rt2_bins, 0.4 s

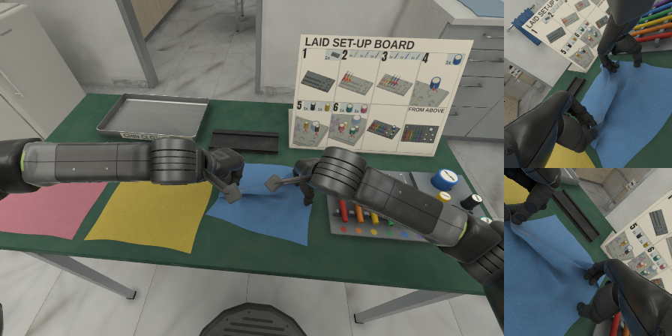R 418 -89 18, -4 -10 -99, 98 20 -6, 45, tips 15 20 124, 24 82 126, 6 78 127, -10 40 66, -21 39 60. L 407 90 43, 5 0 -100, -87 50 -5, 0, tips 17 -30 123, 22 -43 123, 6 -41 122, -10 -43 56, -22 -42 51. Base. Head 6 49. Camera 89 8 516, 62 6 -78, 10 -100 0

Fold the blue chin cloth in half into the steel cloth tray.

0 130 128 139 133 122 129 115 128 128 128 128 122 129 128 125 127 128 128 128 128 128 128 129 128 127 128 129 128 255 128 128 128 128 128 128 128 128 128 128 128 128 128 128 128 128 128 128 128 128
